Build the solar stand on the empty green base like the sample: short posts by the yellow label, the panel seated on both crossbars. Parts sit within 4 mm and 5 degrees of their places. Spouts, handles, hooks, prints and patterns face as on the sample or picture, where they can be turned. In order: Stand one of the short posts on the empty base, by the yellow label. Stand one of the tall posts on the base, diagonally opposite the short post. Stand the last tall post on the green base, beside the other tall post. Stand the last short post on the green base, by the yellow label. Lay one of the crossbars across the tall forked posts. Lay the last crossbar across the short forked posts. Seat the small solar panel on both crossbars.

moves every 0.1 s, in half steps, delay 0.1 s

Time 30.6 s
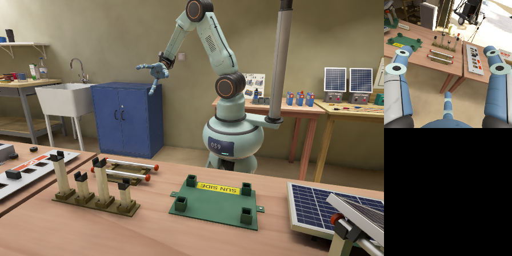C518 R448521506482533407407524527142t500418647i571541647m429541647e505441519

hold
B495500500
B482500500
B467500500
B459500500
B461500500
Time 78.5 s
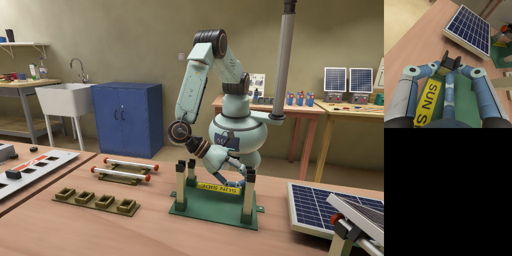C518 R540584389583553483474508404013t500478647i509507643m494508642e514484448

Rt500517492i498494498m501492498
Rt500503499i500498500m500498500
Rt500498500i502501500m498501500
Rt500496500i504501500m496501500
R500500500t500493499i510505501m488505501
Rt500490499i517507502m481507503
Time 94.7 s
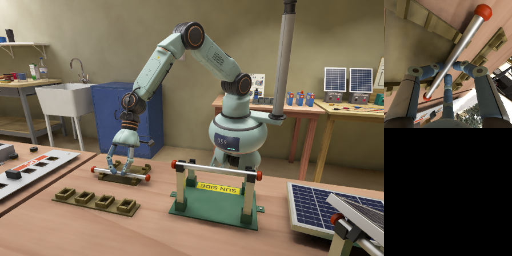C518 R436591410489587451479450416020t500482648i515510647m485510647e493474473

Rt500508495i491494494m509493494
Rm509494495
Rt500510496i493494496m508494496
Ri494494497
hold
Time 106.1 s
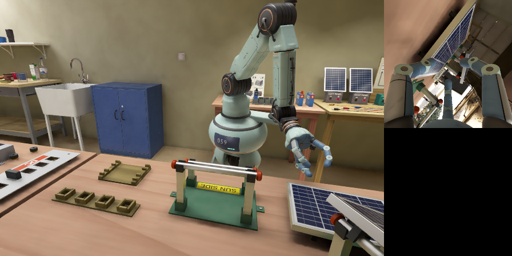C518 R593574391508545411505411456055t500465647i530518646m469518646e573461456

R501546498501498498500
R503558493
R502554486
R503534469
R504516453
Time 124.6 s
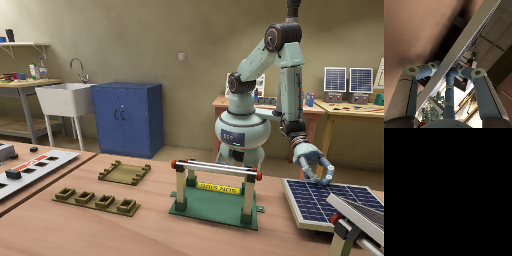C518 R599587387502544410501410456012t500478646i505508640m494508640e582476460

hold
Rt500532481
R500498500
R500488500496500500500
R499476502489500499500
R500468504485500500500
R500464504483500499500m522482480
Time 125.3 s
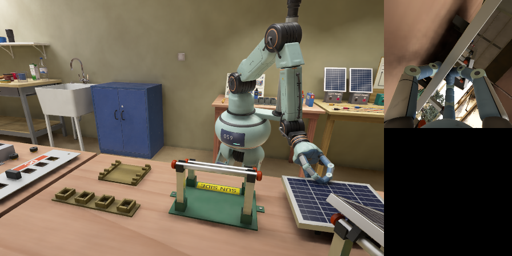C518 R599583387502538408501408462011t500480645i504509640m494509641e582475460

R501462503483500499500
R501460503482500501500t500528483
R500456504480500500500
R499452506480500500500i479481478m523482478
R499448511487500500500
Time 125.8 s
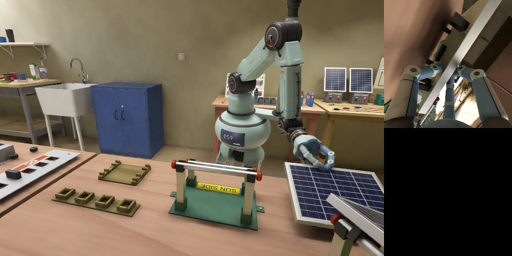C518 R599572388502523403500403477010t500483644i504510641m494510642e583473462

R500444515t500526485i479480478
R500450515
R499464513
R499480506
hold
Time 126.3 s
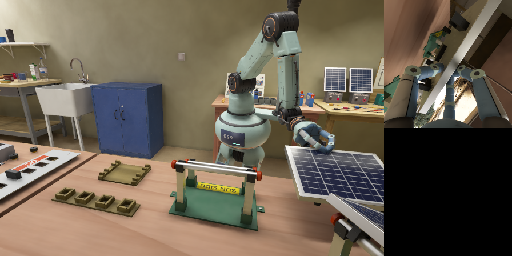C518 R599561392502519402501402481010t500483644i504510641m494510642e581464469

hold
R502498501496500498500i478480477
hold
hold
R499498502497500501500
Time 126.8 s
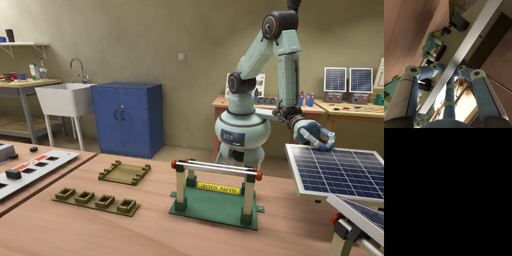C518 R599560392502519402500402481010t500483644i504510641m494510642e581464469

hold
R498494499
R495478502
R486458507496500500500
R463442518
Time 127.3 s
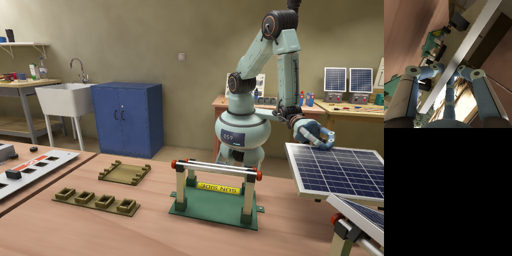C518 R598557392502519402500402481010t500483644i504510641m494510642e579461471

R440434525493502501500t500525486i478480476
R425432529
R419436529493502501500
R413438526493504501500
R413440522493504501500
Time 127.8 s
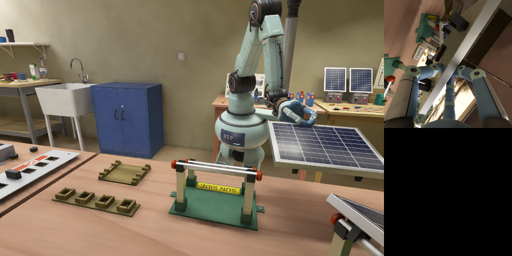C518 R580540399501515401501401485010t500483644i504510641m494510642e565447486

R410440518491502500500
R407444515491502500500
R405448511493502501500
R404452507493504501500i477480475
R401458501493504501500
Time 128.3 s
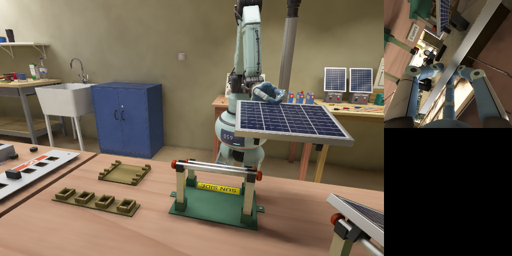C518 R555525403499510401501401490010t500483644i504510641m494510642e554440502

R399468495493504501500
R396486492490504502500
R396508492
R408538493493502501500
R427562495491504500500
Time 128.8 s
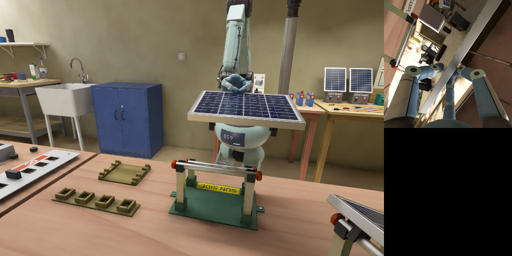C518 R528522401497505400502400495010t500483644i504510641m494510642e544443499

R453582498491504500500
R474588504493502501500
R491568505
R497544505t500524487i477480474
R501520503497502501500
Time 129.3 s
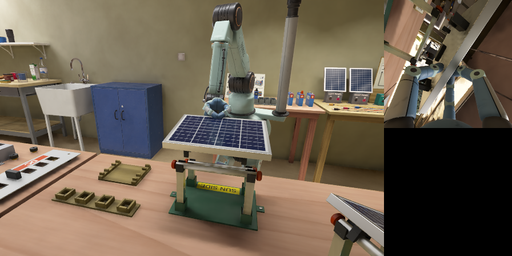C518 R518542401496501400502400499010t500483644i504510641m494510642e532458483

R501506503
R502500501
hold
hold
hold
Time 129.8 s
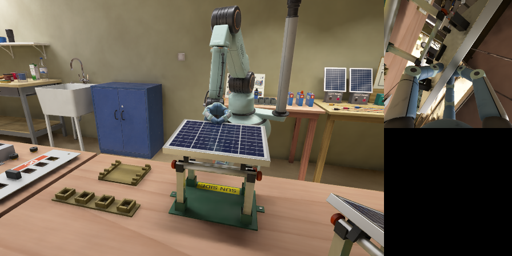C518 R518544402495501400503400499010t500483644i504510641m494509642e532459482

R500502500
R500506500i477480473
R500508500498500499500
R502510501
R501510503498498499500
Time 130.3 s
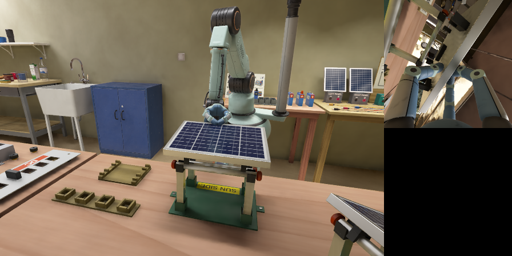C518 R519545402495501400502400499010t500483644i504510641m494509642e531460480

R499510502
R499510502498500499500
R502510501
R502508501
R499510502
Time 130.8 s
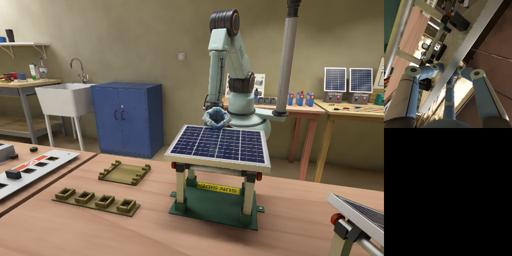C518 R519549402495502400502400498010t500483644i504510641m494509642e529462479

R499510502
R500510500
Rt500524488i476479472
hold
hold
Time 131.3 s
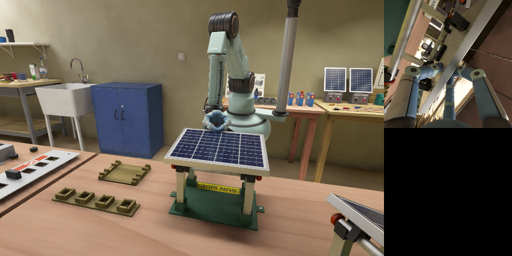C518 R519551402495502400502400498010t500482644i504509641m494509642e529464477

R500512504499502502500t500519491i480482479m518484484
R501526507498502504500t500516493i484484483m514487488
R503532508t500515494i491488492m511489491
R502534505497502503500t500514494i494490494m509491493
R500536504t500513494i495491495m507492494
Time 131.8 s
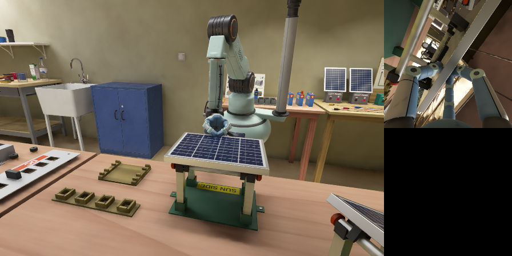C518 R519556403494501400503400499010t500480646i504508641m493508642e526470473

R501536503498500504500t500513495i496492496m506493495
R500534500t500513495m505493496
R501534498501502503500t500513495i497493497m504494497
R499528497t500515492i497494497
R499524497501500503500t500516492
